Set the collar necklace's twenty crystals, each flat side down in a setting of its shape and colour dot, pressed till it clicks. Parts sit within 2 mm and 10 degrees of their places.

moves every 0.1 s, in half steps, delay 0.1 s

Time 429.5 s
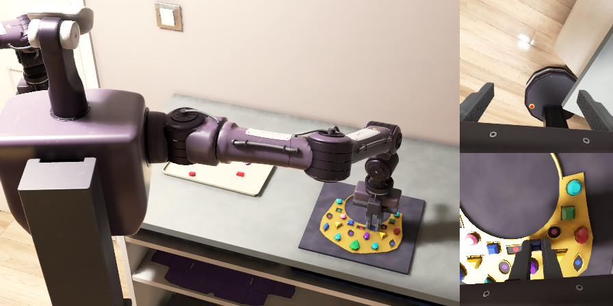C539 R583826572500600500593500463013e542722520 L365783642500600500600500500110e313691593

R496500497500500500505
hold
hold
R498496498
R498486498
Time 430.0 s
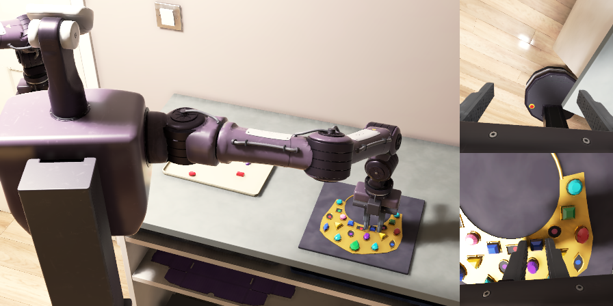C539 R583826572500600500593500463023e542722520 L365783642500600500600500499110e313691593

R498476500
R493472505500502500500
R484474514500504500509
R471478530500504500500
R461482547500504500500e505510519
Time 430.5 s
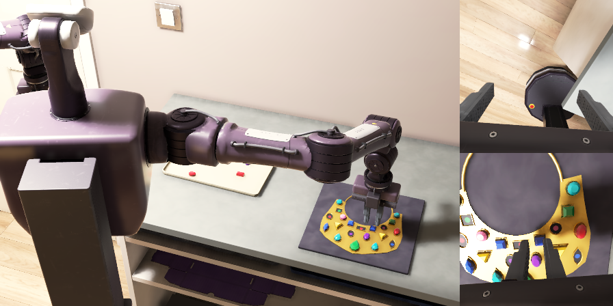C539 R581821574500600500593500462018e541722519 L365783642500600500600500499110e313691593

R447488563500506500500
R439492576500506500500
R436496580500506500500
R435498578500506500500
R435498578500506500500
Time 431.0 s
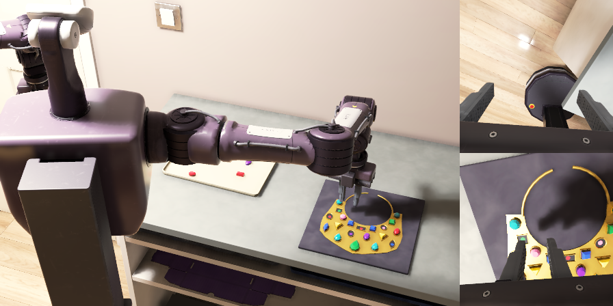C539 R567818592500600500590500457027e543723527 L365783642500600500600500500110e313691593

R435496578500506500500
R435496578500506500500
R435498578500506500500
R437498578500506500500
R436498580502506500500
